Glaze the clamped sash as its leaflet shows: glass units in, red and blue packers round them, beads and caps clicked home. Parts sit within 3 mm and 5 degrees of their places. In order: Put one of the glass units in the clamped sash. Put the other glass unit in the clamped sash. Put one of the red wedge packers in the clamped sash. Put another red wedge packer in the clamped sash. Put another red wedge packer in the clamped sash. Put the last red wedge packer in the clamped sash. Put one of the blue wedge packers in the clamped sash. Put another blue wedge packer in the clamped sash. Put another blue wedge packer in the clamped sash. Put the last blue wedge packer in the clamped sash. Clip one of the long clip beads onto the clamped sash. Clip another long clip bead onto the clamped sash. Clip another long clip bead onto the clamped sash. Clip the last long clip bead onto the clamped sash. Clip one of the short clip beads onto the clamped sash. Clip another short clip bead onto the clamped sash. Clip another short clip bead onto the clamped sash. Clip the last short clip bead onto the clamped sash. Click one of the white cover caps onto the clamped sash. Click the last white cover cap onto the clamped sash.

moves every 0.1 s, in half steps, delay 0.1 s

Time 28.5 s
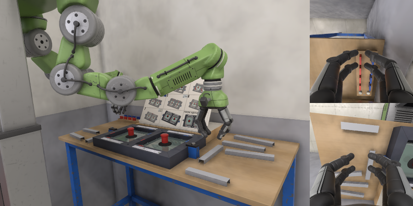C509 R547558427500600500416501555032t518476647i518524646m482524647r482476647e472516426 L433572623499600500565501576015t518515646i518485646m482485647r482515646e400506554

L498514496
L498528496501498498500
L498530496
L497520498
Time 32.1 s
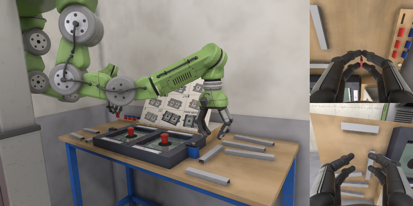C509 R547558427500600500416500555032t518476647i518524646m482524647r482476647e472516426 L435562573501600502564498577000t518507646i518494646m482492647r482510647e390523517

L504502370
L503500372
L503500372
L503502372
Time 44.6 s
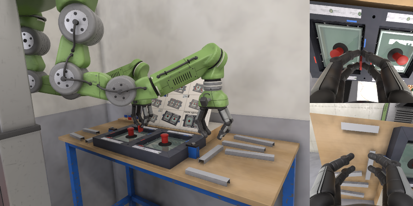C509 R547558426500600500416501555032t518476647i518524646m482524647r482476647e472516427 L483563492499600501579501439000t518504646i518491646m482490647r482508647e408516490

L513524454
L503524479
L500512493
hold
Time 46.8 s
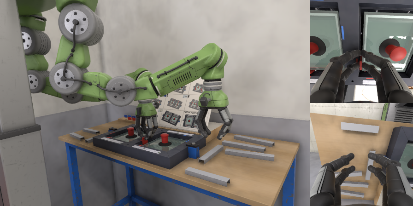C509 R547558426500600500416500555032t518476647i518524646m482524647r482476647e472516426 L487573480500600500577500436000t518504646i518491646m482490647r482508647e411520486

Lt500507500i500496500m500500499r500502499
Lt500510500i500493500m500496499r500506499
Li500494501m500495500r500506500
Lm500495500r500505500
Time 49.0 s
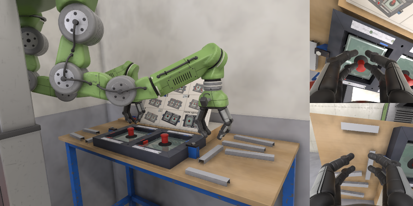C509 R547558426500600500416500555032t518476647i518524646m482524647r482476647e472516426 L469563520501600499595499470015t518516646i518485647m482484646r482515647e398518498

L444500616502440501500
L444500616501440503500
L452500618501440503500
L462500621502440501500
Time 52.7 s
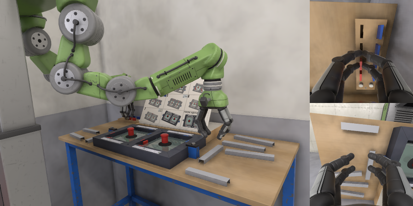C509 R547558427500600500416500555032t518476647i518524646m482524647r482476647e472516426 L449578610500600500565500576000t518507646i518495646m482490646r482508647e406510545

hold
L498492499
L498484499
L498476499
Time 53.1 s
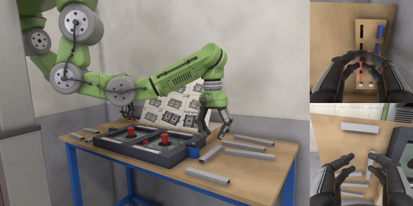C509 R547558427500600500416500555032t518476647i518524646m482524647r482476647e472516426 L449577610500600500564500576000t518508646i518495646m482490647r482508647e406510545

L498472496
L499454490
L501440478
L508436447
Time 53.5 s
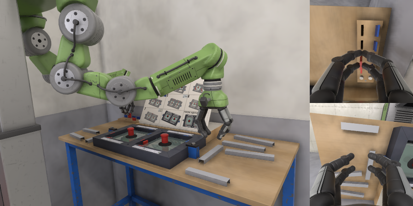C509 R547558427500600500416500555032t518476647i518524646m482524647r482476647e472516426 L449569609500600501564499576000t518508646i518495646m482490647r482508647e406509544

L515444414
L519464391
L522484379
L522498374
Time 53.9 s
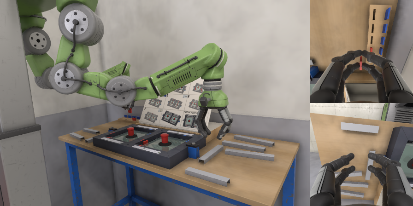C509 R547558426500600500416500555032t518476647i518524646m482524647r482476647e472516426 L453560590501600501564499576000t518508646i518495646m482490647r482508647e404512533

L525500373
L524502375
L524500375i500503499
L522500374
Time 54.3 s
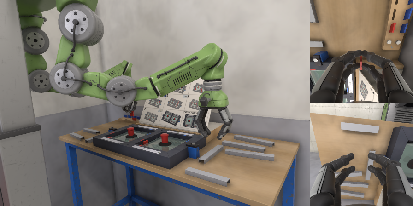C509 R547558426500600500416500555032t518476647i518524646m482524647r482476647e472516426 L459560563500600501564499576000t518508646i518495646m482490647r482508647e401517517

L522500374
L522502374t500498499i500503498
L522502374
L522500374
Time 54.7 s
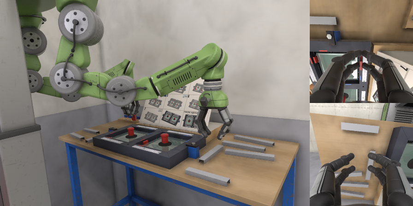C509 R547558426500600500416500555032t518476647i518524646m482524647r482476647e472516426 L464560536500600501564499576000t518508646i518495646m482490647r482508647e398520505

L522500374
L522500374
L522500374
L522500374i500504499
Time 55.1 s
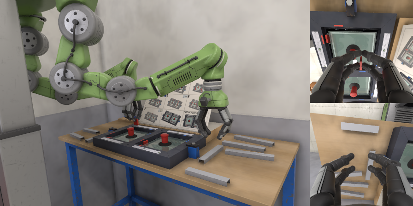C509 R547558426500600500416500555032t518476647i518524646m482524647r482476647e472516426 L470560510500600501564499576000t518507646i518494646m482490647r482508647e398522496

L522500374
L522502374
L521504376
L519514388
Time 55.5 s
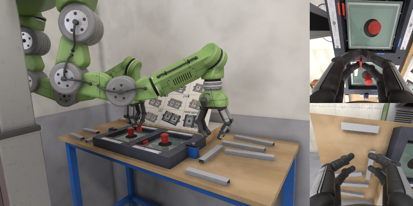C509 R547558426500600500416501555032t518476647i518524646m482524647r482476647e472516426 L476560483500600501564499576000t518508646i518495646m482490647r482508647e402523489

L516524405
L509532436
L504534465
L499522486
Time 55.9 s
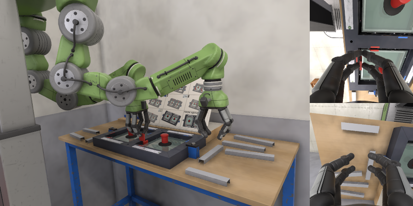C509 R547558426500600500416500555032t518476647i518524646m482524647r482476647e472516427 L479566466499600501564500576000t518508646i518495646m482490647r482508647e407526482

L498506496
L497500501
hold
hold
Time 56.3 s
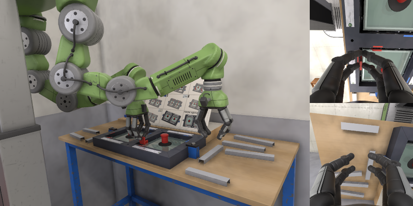C509 R547558427500600500416500555032t518476647i518524646m482524647r482476647e472516427 L479568465500600500565500576000t518508646i518495646m482490647r482508647e407528481

L499506502
L499514502
L499516502498498499500
L497514501
L497512501500500500500
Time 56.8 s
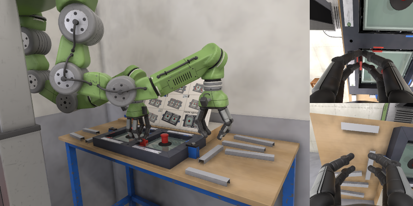C509 R547558426500600500416500555032t518476647i518524646m482524647r482476647e472516426 L480570466500600500564500577000t518508646i518495646m482490647r482508647e407529482

L498510499
L498508499
L496506500
Lt500499500i500501499m500504498r500496498
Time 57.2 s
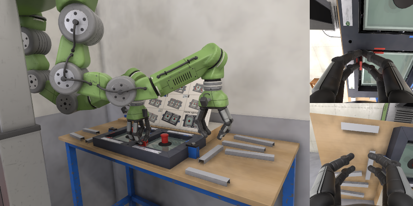C509 R547558426500600500416500555032t518476647i518524646m482524647r482476647e472516426 L480573465500600500564500577000t518508646i518495646m482490647r482508647e407530482

L497500501t500503500i500496500m500500499r500501499
Lt500506501i500492501m500496500r500506500
Li500492500m500496500r500506500
Li500494500m500496500r500505500
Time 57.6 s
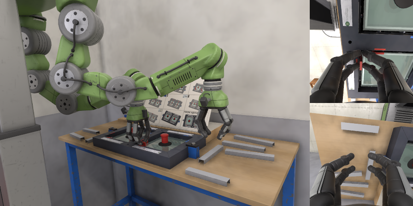C509 R547558426500600500416500555032t518476647i518524646m482524647r482476647e472516426 L480573466500600500564500577003t518510646i518491646m482489646r482510646e407530482

Lt500503500i500496500m500498500r500502500
hold
hold
hold
L498490499
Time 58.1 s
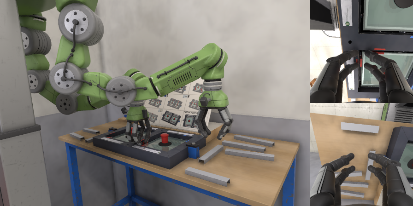C509 R547558426500600500416500555032t518476647i518524646m482524647r482476647e472516427 L480573466500600500564500577014t518515646i518485646m482486646r482515646e407530482

L497480501t501502500m500499500r500501500
L494460515t500501500
L487448534
L480460570
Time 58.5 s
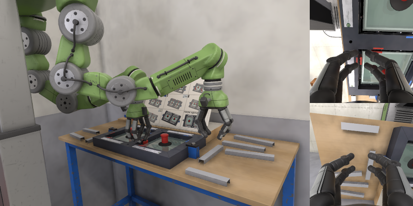C509 R547558426500600500416500555032t518476647i518524646m482524647r482476647e472516427 L479569467500600500564500577015t519516646i518485646m482485646r482515646e407529482

L471480601
L468492620
L466498626
L465500625
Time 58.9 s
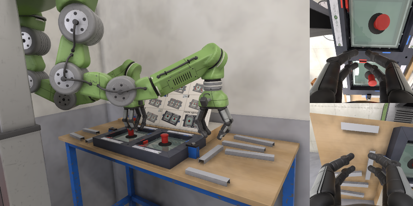C509 R547558427500600500416500555032t518476647i518524646m482524647r482476647e472516426 L474563486501600499564500577015t518516646i518485646m482485646r482515646e401526489

L463500624
L462500626
L460500625
L460500625
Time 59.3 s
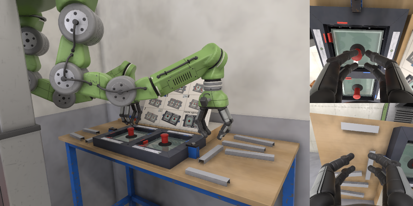C509 R547558426500600500416500555032t518476647i518524646m482524647r482476647e472516426 L467563513500600499564501577015t518516646i518485646m482485646r482515646e395526496

L460498625
L463500624
L466498626
L474498628
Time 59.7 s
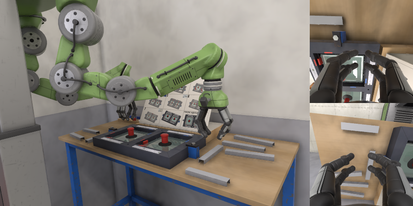C509 R547558426500600500416500555032t518476647i518524646m482524647r482476647e472516426 L458563539500600499564501577015t518516646i518485646m482485646r482515646e394524504

L480500630
L492500629
L501498630
L505496630
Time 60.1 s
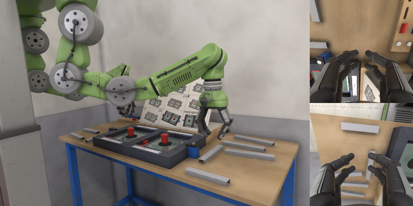C509 R547558426500600500416500555032t518476647i518524646m482524647r482476647e472516426 L455564566500600499564501577015t518516646i518485646m482485646r482515646e399520517

L506498629
L508506618
L507518603
L504532569
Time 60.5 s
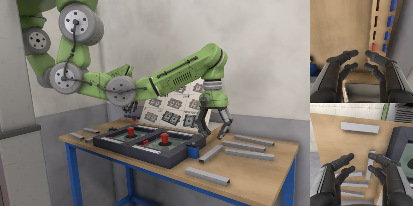C509 R547558427500600500416501555032t518476647i518524646m482524647r482476647e472516426 L456564593499600498564502577015t518516646i518485646m482485646r482515646e407512535

L501538535
L498526511
hold
hold
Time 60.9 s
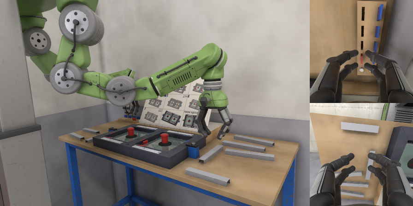C509 R547558427500600500416501555032t518476647i518524646m482524647r482476647e472516426 L457571603499600499564501577015t518516646i518485646m482485646r482515646e410510542

hold
L500516500
L500534500
L498534499
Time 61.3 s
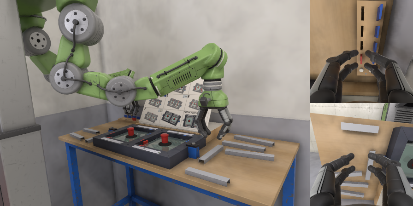C509 R547558426500600500416500555032t518476647i518524646m482524647r482476647e472516426 L457573603500600500564500577015t518516646i518485646m482485646r482515646e410510542

L497524498
L497512498501500498500
hold
hold
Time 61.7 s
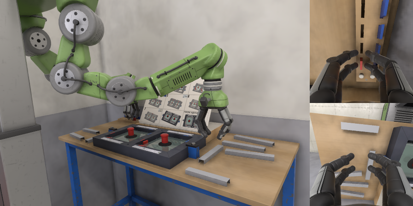C509 R547558427500600500416500555032t518476647i518524646m482524647r482476647e472516426 L457578603500600500564500577015t518516646i518485646m482485646r482515646e410512542

Lt500498500i500502500m500502500r500498500
Lt500496500i500504500m500504500r500495500
Lt500496500i500504500m500504500
Lt500496500i500505500m500504500r500495500
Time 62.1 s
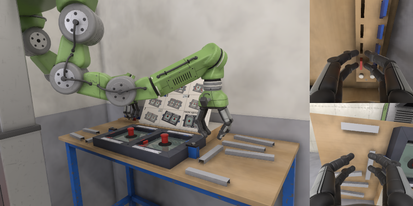C509 R547558427500600500416500555032t518476647i518524646m482524647r482476647e472516426 L457578603500600500564500577010t518513646i518487646m482487646r482513647e409512542

Lt500496500i500505500m500504500r500495500
Lt500496500i500505500m500504500r500495500
Lt500496500i500505500m500500501r500499500
Lt500496500i500504500m500500499
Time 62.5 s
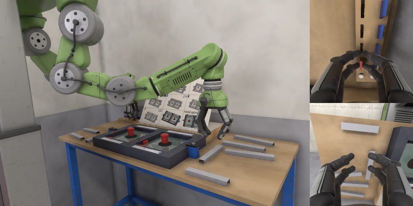C509 R547558427500600500416500555032t518476647i518524646m482524647r482476647e472516426 L457578603500600500564500577000t518508646i518493647m482489647r482509647e409512542

Lt500499499i500502499m500504498r500496498
Lt500496497i500507496m500509496r500491496
Lt500498498i500505497m500507498r500493497
Lt500498499i500504498
